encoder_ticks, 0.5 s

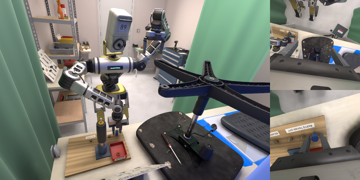R joints 97 17 -122 94 -84 60 -106, 429 -56 53, 0 0 -100, 1 100 0, 33. L joints -3 142 51 96 -27 112 -134, 261 211 533, 0 0 -100, 0 100 0, 110. Torso joints 373. Base. Camera 1002 -207 707, -80 35 -49, 35 93 9
3153,2237,665,3113,1090,2734,843,33,2016,3661,2632,3140,1739,3317,529,110,373,0,0,2048

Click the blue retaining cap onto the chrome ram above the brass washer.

3144,2234,661,3107,1082,2727,844,0,2016,3661,2632,3140,1739,3317,529,110,373,0,0,2048
